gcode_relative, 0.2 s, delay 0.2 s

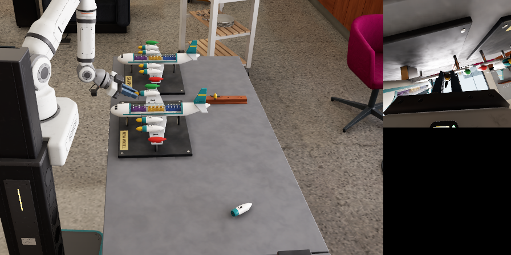R 408 -305 87, 19 -83 -52, 98 11 18, 14. Base. Camera -1313 -479 1073, 83 -4 -55, -1 -100 5

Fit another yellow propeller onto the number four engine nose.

G91 G1 X0.0 Y-3.2 Z-0.2 A0.0 B0.0 C0.0 S0.0
